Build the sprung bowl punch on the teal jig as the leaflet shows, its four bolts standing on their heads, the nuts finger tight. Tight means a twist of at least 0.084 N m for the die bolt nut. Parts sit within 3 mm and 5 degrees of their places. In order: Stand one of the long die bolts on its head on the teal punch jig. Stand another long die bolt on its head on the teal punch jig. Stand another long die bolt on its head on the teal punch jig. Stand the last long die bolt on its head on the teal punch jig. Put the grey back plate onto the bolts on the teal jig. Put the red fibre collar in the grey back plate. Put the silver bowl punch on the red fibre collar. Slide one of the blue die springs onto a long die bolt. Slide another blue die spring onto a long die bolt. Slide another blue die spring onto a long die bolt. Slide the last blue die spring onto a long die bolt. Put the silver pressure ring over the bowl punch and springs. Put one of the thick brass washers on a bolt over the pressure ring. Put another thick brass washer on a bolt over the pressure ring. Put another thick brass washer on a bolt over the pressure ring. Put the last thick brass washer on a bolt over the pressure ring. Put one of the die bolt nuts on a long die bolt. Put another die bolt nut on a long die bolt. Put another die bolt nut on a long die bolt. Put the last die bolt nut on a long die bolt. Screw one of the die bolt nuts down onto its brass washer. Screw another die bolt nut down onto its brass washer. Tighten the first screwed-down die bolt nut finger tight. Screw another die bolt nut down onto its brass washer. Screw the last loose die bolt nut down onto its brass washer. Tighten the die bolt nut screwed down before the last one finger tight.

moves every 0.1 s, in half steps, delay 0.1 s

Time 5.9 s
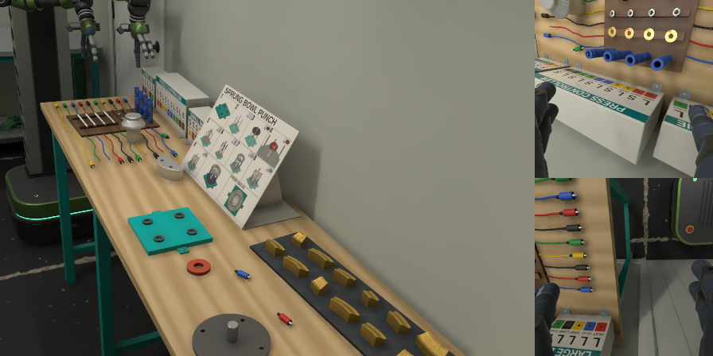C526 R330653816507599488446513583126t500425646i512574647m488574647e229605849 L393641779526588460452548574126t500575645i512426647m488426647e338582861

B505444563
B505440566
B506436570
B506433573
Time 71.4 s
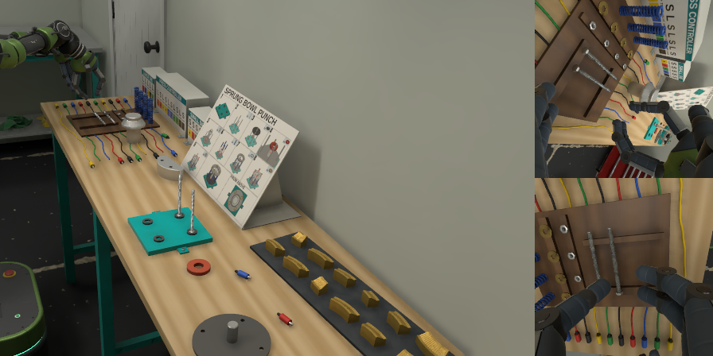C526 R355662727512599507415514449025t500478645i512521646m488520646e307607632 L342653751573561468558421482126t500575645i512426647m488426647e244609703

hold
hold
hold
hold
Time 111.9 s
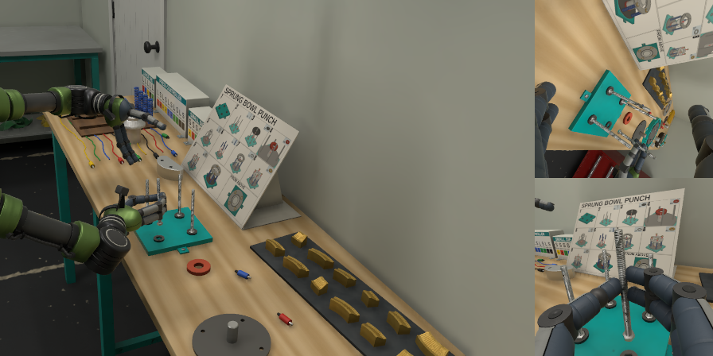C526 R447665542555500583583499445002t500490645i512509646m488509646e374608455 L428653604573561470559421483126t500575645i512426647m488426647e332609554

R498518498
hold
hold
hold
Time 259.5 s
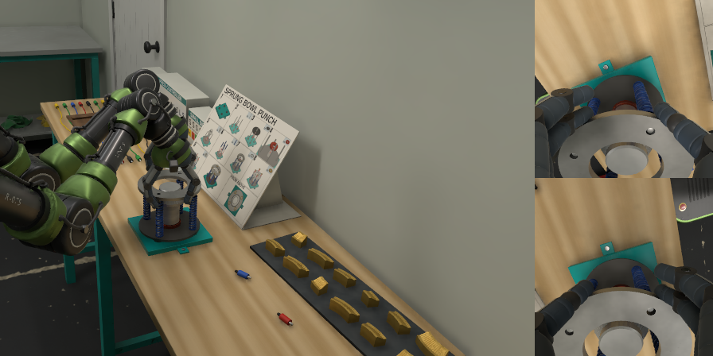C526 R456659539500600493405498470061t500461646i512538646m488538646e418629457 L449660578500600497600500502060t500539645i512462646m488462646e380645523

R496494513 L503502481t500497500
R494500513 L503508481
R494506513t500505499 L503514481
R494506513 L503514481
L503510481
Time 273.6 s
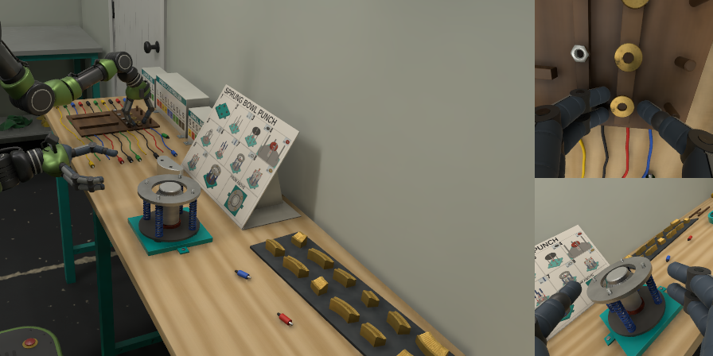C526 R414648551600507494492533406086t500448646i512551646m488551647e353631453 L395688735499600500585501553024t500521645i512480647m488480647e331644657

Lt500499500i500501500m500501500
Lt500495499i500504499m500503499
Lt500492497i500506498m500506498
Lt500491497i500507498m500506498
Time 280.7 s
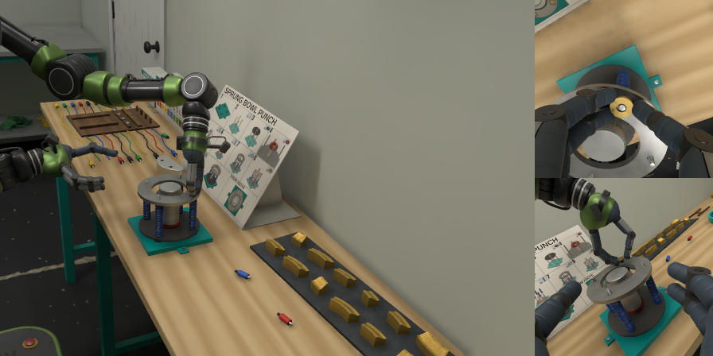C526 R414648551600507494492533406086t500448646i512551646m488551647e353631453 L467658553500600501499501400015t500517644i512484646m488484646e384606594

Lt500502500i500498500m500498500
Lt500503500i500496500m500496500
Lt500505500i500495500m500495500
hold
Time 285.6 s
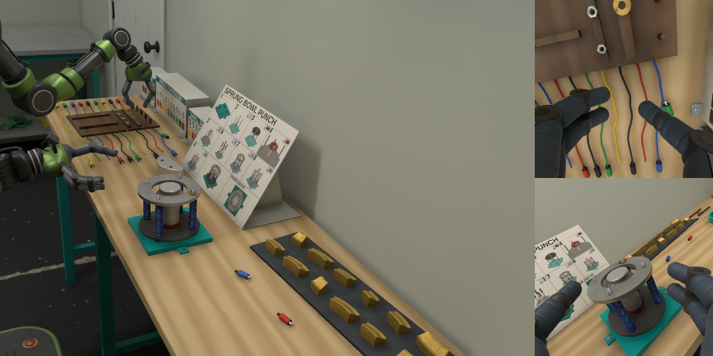C526 R414648551600507494492533406086t500448646i512551646m488551647e353631453 L396669727499600499595502532028t500523645i512478647m488478647e332643658

L454556609502464500500
L461556590502470500500
L472552562502480500500
L483540533
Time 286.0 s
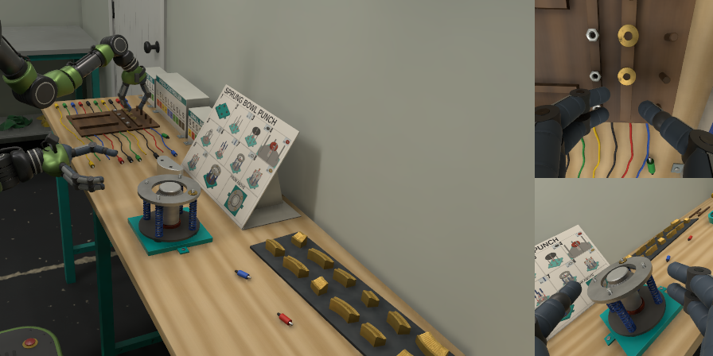C526 R414648551600507494493533406086t500448646i512551646m488551647e353631453 L389679745499600498587502550028t500523645i512478647m488478647e331640665

L494522513502496500500
hold
L500500498
hold
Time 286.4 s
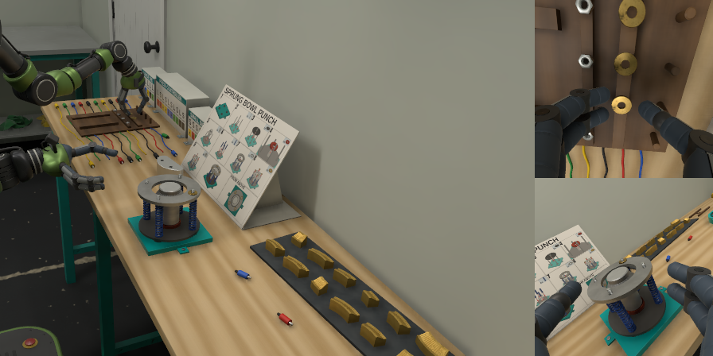C526 R414648551600507494492533406086t500448646i512551646m488551647e353631453 L388683748499600499585501553028t500523645i512478647m488478647e331640665

hold
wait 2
L499498496
hold
hold
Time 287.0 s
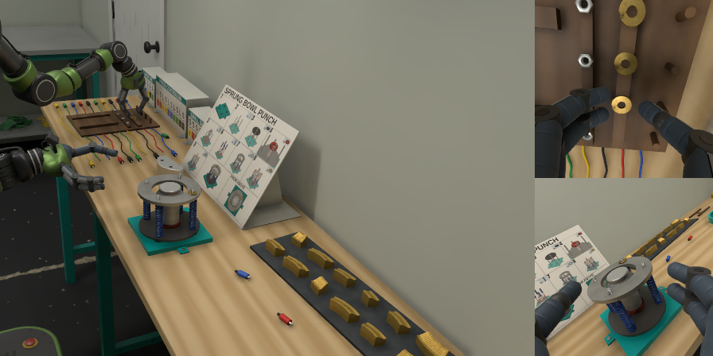C526 R414648551600507494492533406086t500448646i512551646m488551647e353631453 L388683748499600499585501553028t500523645i512478647m488478647e331640665

L500498498
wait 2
L503508491
L504520485
L504530485
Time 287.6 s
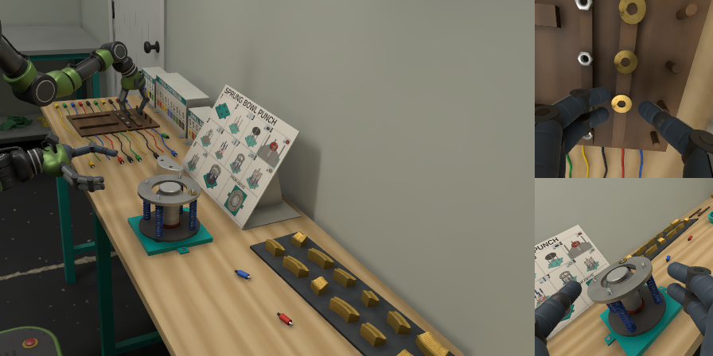C526 R414648551600507494492533406086t500448646i512551646m488551647e353631453 L388684747499600499585501553028t500523645i512478647m488478647e331641664

L503530491
L499520496
hold
hold
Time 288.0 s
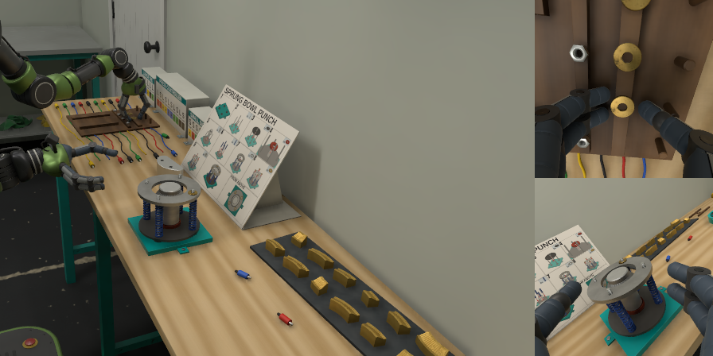C526 R414648551600507494492533406086t500448646i512551646m488551647e353631453 L389688746499600499585501553028t500523645i512478647m488478647e330641663

Lt500497500i500504500m500505500
Lt500496500i500505500
Lm500506500
Lt500496500i500504500
Lt500499500i500501500
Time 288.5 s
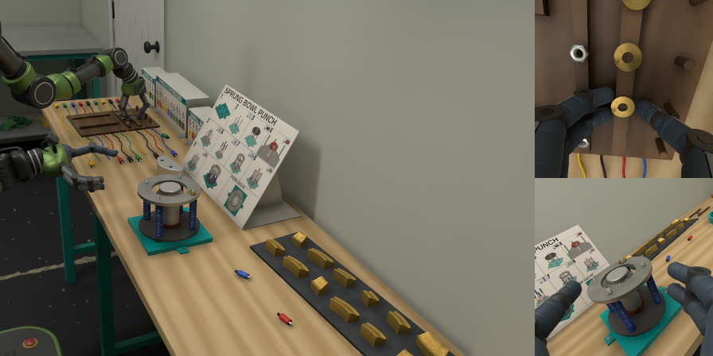C526 R414648551600507494492533406086t500448646i512551646m488551647e353631453 L389688746499600499585501553020t500520645i512483647m488483647e330641663

Lt500495499i500504499m500504499
Lt500492498i500506498m500506498
Lt500492497m500507497
Li500507498m500507498
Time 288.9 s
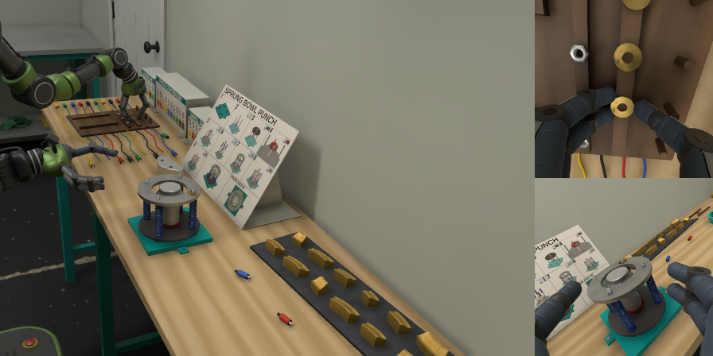C526 R414648551600507494492533406086t500448646i512551646m488551647e353631453 L389688746499600499585501553016t500517645i512484646m488484647e330641663

L498502498t500493498m500507498
hold
hold
L500478498
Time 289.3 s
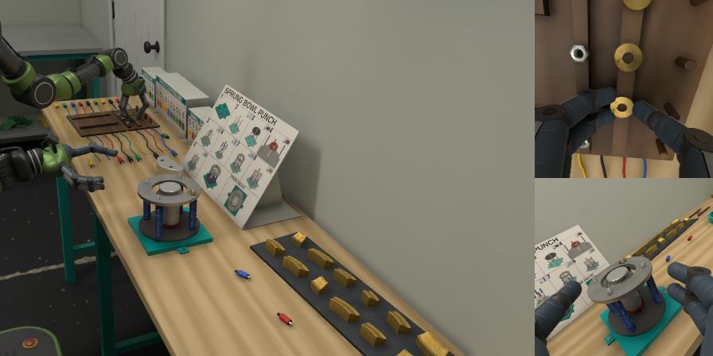C526 R414648551600507494492533406086t500448646i512551646m488551647e353631453 L389688746499600499585501553015t500517645i512484646m488485646e330641663

L501452494
L511428468500510500500t500495498i500506498m500505498
L521418435500522500500
L532420405500532500500
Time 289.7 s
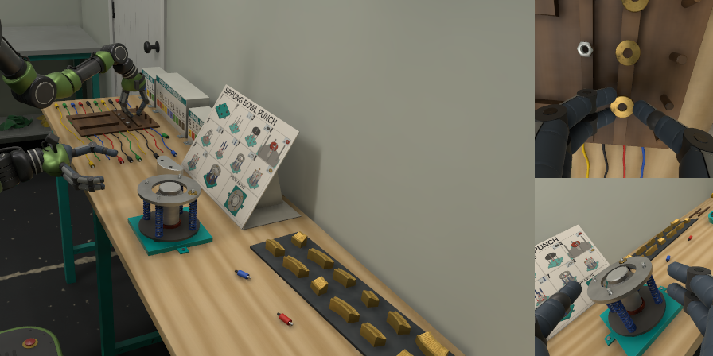C526 R414648551600507494492532406086t500448646i512551646m488551647e353631453 L390681743499600499586501550015t500517645i512484646m488485646e331642662

L540424392500538500500t500494498
L543432385500540500500t500493498
L544438381498542500500i500507498
L544442379498544500500
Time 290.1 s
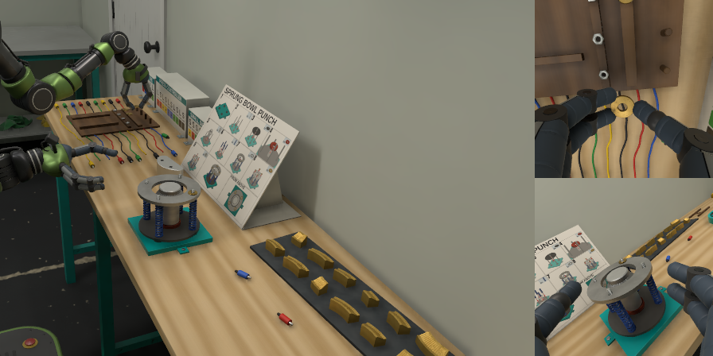C526 R414648551600507494492533406086t500448646i512551646m488551647e353631453 L397668725499600500595501530015t500517645i512484646m488485646e332645655

L544444377498544500500m500506499
L544446377500544500500
L546448376500544500500
L545452374498544500500
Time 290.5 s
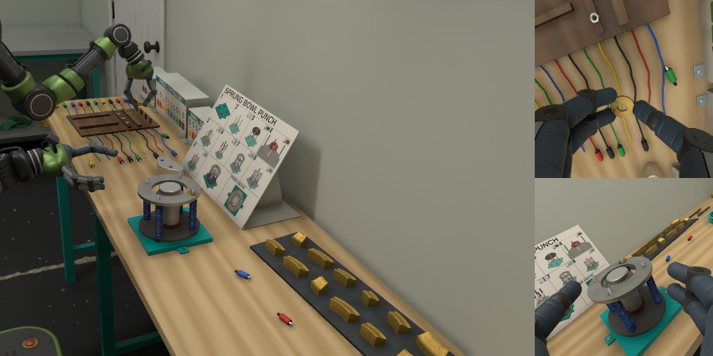C526 R414648551600507494492533406086t500448646i512551646m488551647e353631453 L404659705499600501600501505015t500517645i512485646m488485647e336646649

L547456374498544500500t500494498i500505498m500504498
L545460374498544500500t500495498
L545462374498546500500i500504498m500503498
L545464373498546500500
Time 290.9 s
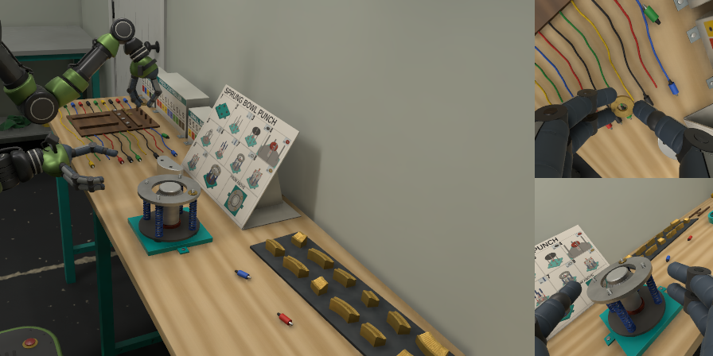C526 R414648551600507494492533406086t500448646i512551646m488551647e353631453 L412651683499600501598501479016t500518645i512485646m488485647e341646644

L547466372498546500500t500494498i500505498m500505498
L547470370500546500500t500493498i500507498m500506498
L547474370500546500500
L547478370498546500500
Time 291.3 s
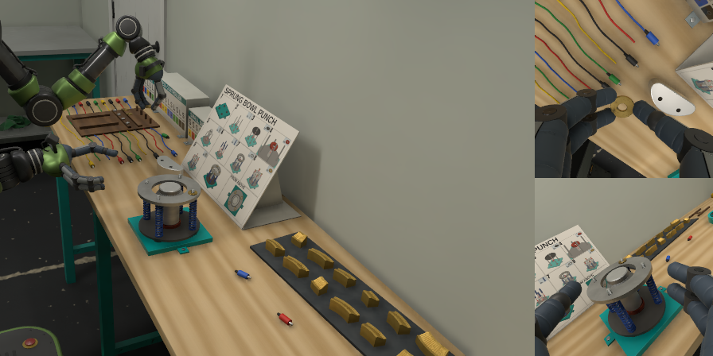C526 R414648551600507494492533406086t500448646i512551646m488551647e353631453 L420646661499600501588502453015t500517645i512484646m488485646e347645638

L547482372498546498500
L547484372498546498500
L547488370498546498500
L547492370500546500500
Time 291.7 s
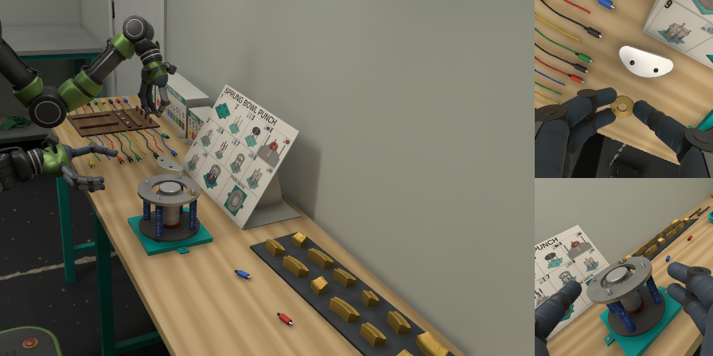C526 R414648551600507494492533406086t500448646i512551646m488551647e353631453 L429643639499600501573502431015t500517645i512485646m488485646e354642631

L547494370500546500500
L547498370500546500500
L547502370498546498500
L547506370498546498500
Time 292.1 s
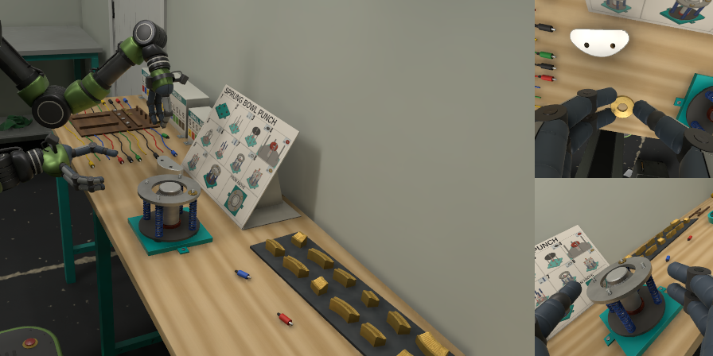C526 R414648551600507494492533406086t500448646i512551646m488551647e353631453 L437643617499600502551502414015t500517645i512485646m488485646e361638622

L545510371498546498500
L545512371498546500500
L545518373500544500500
L544522377500544498500
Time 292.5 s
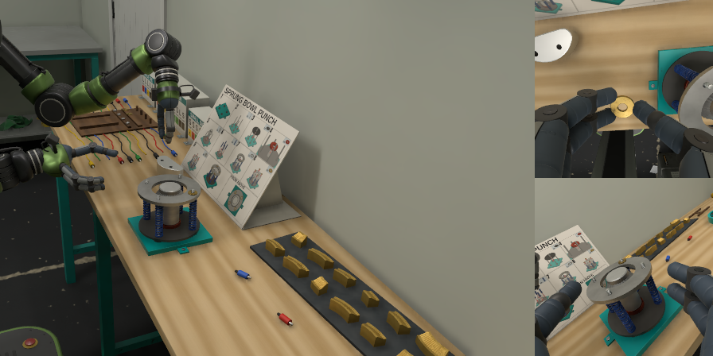C526 R414648551600507494492533406086t500448646i512551646m488551647e353631453 L446645594499600502526502403015t500517645i512485646m488485646e368632612

L541526383500540498500
L533524407498534498500
L523520431498524498500
L512512463498514498500
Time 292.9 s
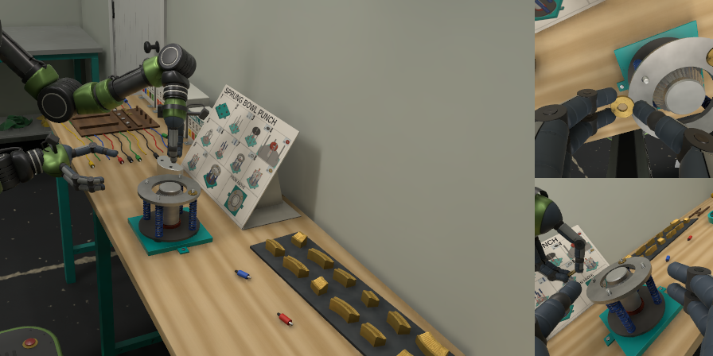C526 R414648550600507494492533406086t500448646i512551646m488551647e353631453 L453649575500600502503502400015t500517645i512485646m488485646e374625605

hold
L498500498
hold
hold
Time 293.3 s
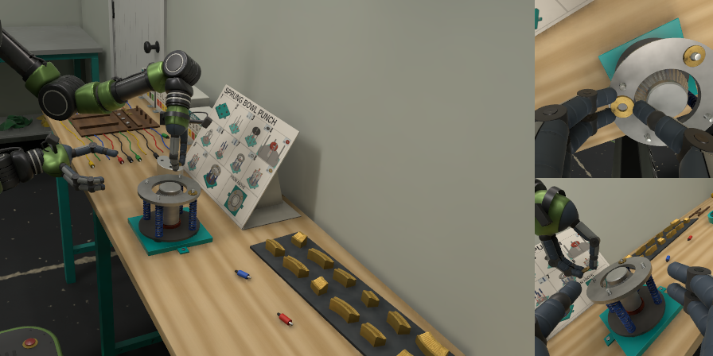C526 R414648551600507494492533406086t500448646i512551646m488551647e354631453 L454650572500600501499501400015t500517645i512485646m488485646e374624604

hold
L498498500
L498500500
L504514501
L511530502
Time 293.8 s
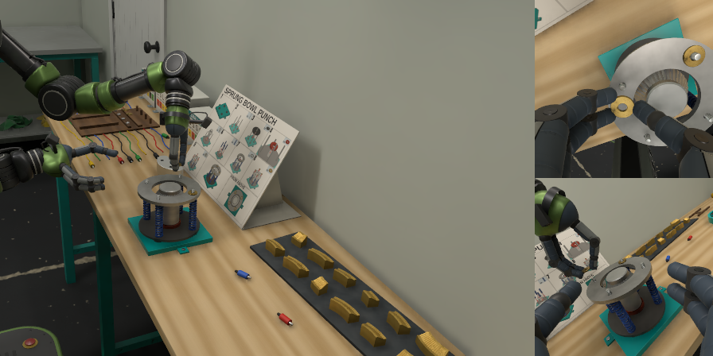C526 R414648551600507494492533406086t500448646i512551646m488551647e353631453 L454651572500600501499501400015t500517645i512485646m488485646e374624604

L511536504
L507534503
L502524502
L498518500
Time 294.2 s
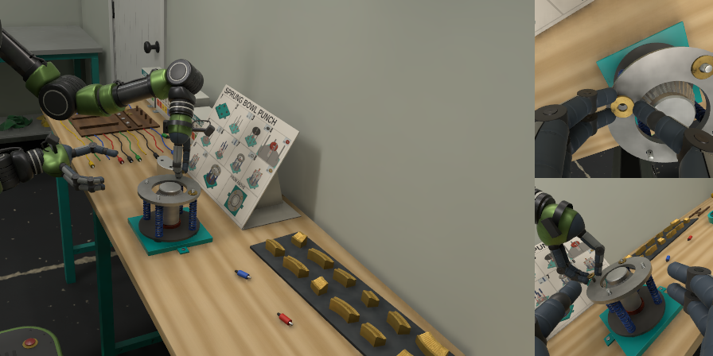C526 R414648551600507494492533406086t500448646i512551646m488551647e353631453 L456657572500600501499501400015t500517645i512485646m488485646e374624604

hold
hold
hold
Lt500495498i500505498m500504499
Lt500498500i500502500m500501500
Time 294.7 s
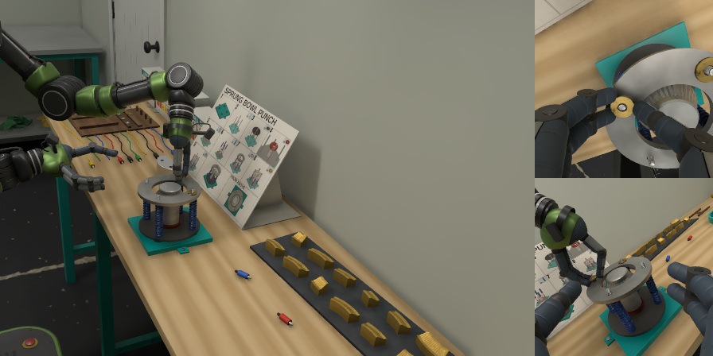C526 R414648551600507494492533406086t500448646i512551646m488551647e353631453 L456658572500600501499501400015t500517645i512485646m488485646e374625604

Lt500501500i500499500m500499500
Lt500502500i500498500m500498500
Lt500503500i500496500m500496500
Lt500504500i500495500m500495500
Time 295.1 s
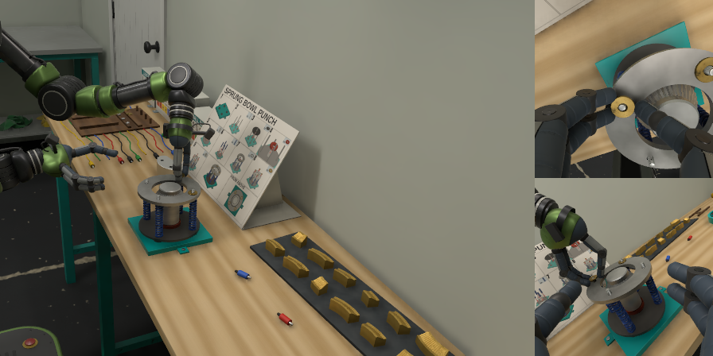C526 R414648551600507494492533406086t500448646i512551646m488551647e353631453 L456658572500600501499501400019t500520645i512483646m488484646e374625604

Lt500505500i500492500m500492500
Lt500503500m500491501
Li500497500m500491501
Lm500492502
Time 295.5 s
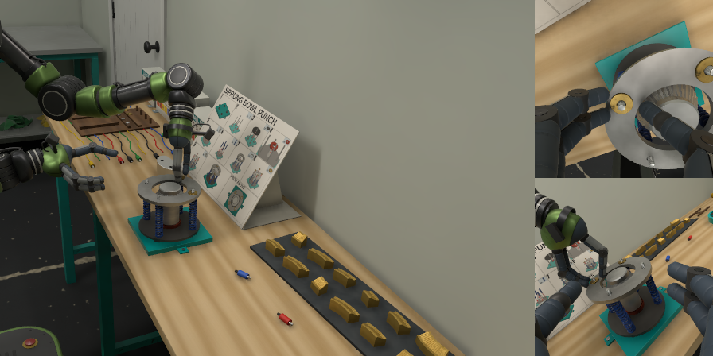C526 R414648551600507494492533406086t500448646i512551646m488551647e353631453 L456658572500600501499501400030t500524645i512476646m488477646e374625604

Lm500496501
Lt500501500m500501500
Lm500503500
hold
Lm500502500
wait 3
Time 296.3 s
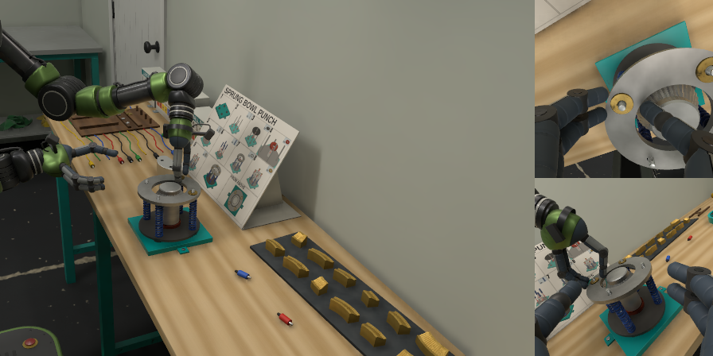C526 R414648551600507494492533406086t500448646i512551646m488551647e353631453 L456658572500600501499501400031t500525645i512476646m488476647e374625604

hold
L496498503
hold
hold
L496498503
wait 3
L496474501t500499500m500502499
L493452507500498500500t500496499i500503500m500504499
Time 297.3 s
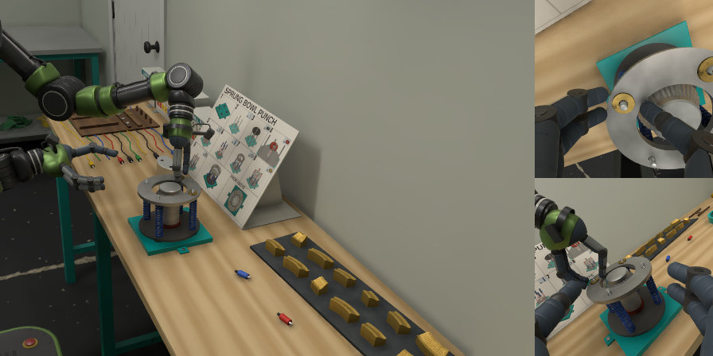C526 R414648551600507494492533406086t500448646i512551646m488551647e353631453 L456658573500600501499501400031t500525645i512476646m488476647e374625604

L482438540500486500500t500499500i500500501m500501500
L467442577500474500500t500497500i500502500m500503500
L454456609500464500500t500500501i500501500m500500501
L446466623500460500500t500496499i500503499m500503499
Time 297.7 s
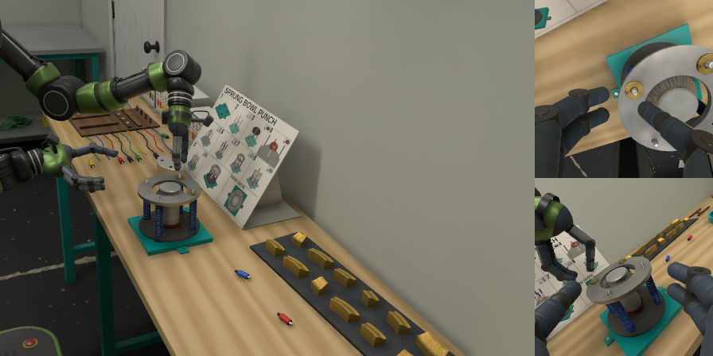C526 R414648550600507494492533406086t500448646i512551646m488551647e354631453 L453649580500600501508501400027t500522645i512478646m488479646e372628609

L443476630500458500500t500501500i500500501m500499500
L443480630500456502500i500499500
L445484629500456502500
L445486629500456502500
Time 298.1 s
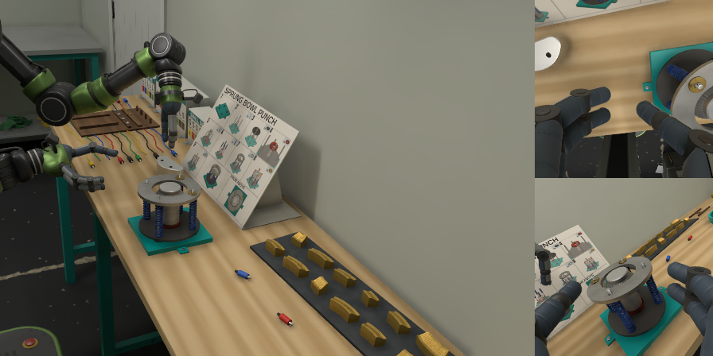C526 R414648551600507494492533406086t500448646i512551646m488551647e353631453 L444645602500600501533501406027t500522645i512478647m488479646e364636619

L445490629502458500500
L443494630502458500500
L443498630502456500500
L443500631500456502500
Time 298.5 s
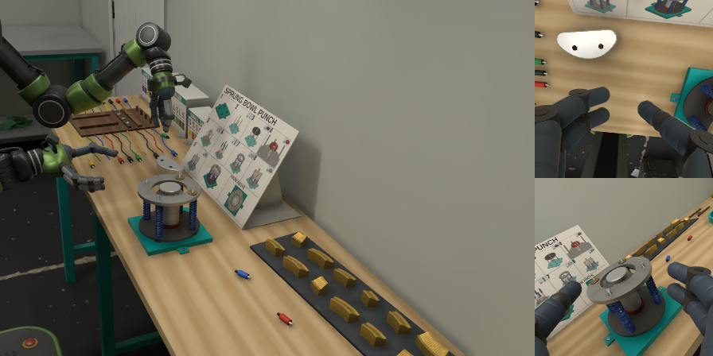C526 R414648551600507494492533406086t500448646i512551646m488551647e353631453 L435643624500600501556501417027t500523645i512478646m488479646e357640627

L445502631500456502500
L445506629500456502500
L445510629500456500500
L445512629502458500500
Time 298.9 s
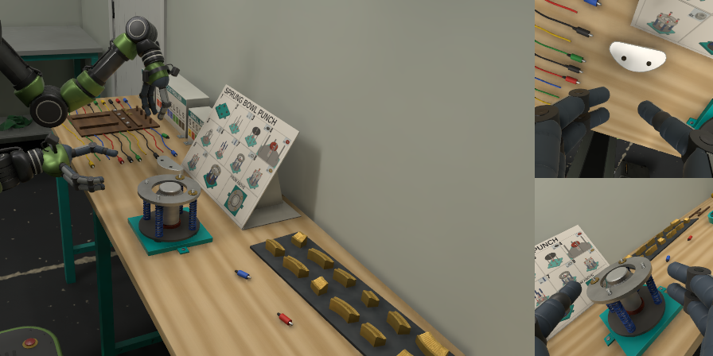C526 R414648551600507494492533406086t500448646i512551646m488551647e353631453 L426644646499600500575501434028t500523645i512478646m488479646e350643636

L445514629502458500500
L445518629502458500500
L445520627500456500500
L445524627500456500500
